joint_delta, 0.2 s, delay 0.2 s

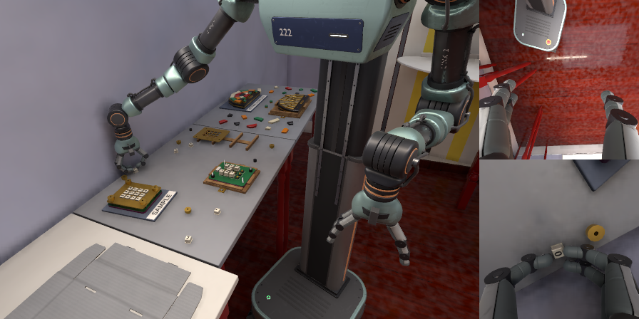R joints 9 42 45 44 -66 -17, 367 -622 11, -1 -3 -100, 98 -22 0, 14, tips 0 -18 129, 12 14 131, -12 13 131. L joints -28 5 128 4 -99 -75, 263 249 115, 0 0 -100, -21 98 0, 126, tips 0 75 145, 12 -74 147, -12 -74 147. Torso joints 924. Base. Camera 747 362 621, -60 -60 -53, -68 73 -6

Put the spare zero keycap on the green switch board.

R500500500500500500488t500503500i500495500m500492500 L500499500499500500500 B500500500
